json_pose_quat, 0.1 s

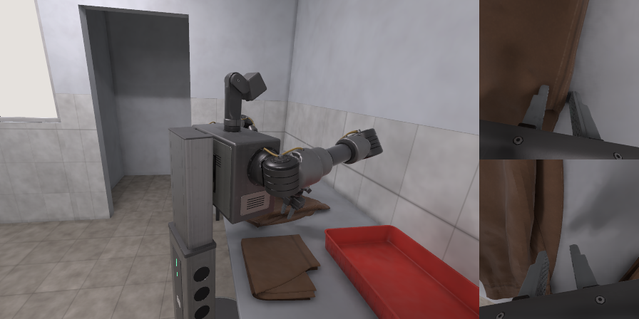R 357 -15 62, -4 24 -97, 17 -96 -24, 30. L 437 239 25, 2 -7 -100, -17 98 -7, 30. Base. Camera -361 -717 638, 50 81 -30, 85 -52 4
{"right": {"position": [0.357, -0.015, 0.062], "rotation": [0.120, -0.989, -0.086, 0.009], "gripper": 0.030}, "left": {"position": [0.437, 0.239, 0.025], "rotation": [0.005, -0.088, 0.996, -0.034], "gripper": 0.030}, "base": [0.000, 0.000, 0.000]}

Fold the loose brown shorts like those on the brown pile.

{"right": {"position": [0.348, -0.014, 0.061], "rotation": [0.120, -0.989, -0.086, 0.011]}, "left": {"position": [0.438, 0.239, 0.022], "rotation": [0.005, -0.087, 0.996, -0.035]}}
